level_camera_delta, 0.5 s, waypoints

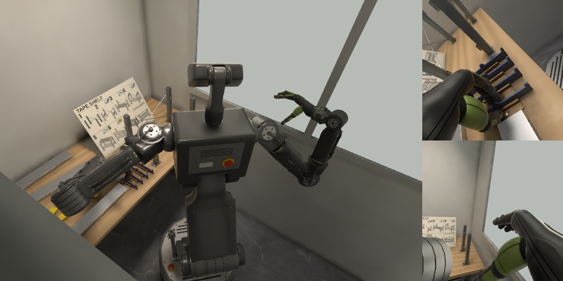R 346 617 863, -72 64 26, -23 -58 78, 96, tips 15 -12 123, 21 106 124, 4 106 125, -13 107 122, -28 104 102. L -346 1039 776, 0 100 0, -53 0 -85, 15, tips 15 -32 124, 24 -62 125, 6 -62 125, -10 -40 66, -21 -39 60. Base. Camera 1863, 6 69 72, 100 -8 0

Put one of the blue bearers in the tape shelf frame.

R500500500500500500500t500500500i500500500 L500510500500500500501t500500500i500500500m500500500l500500500 B500500500
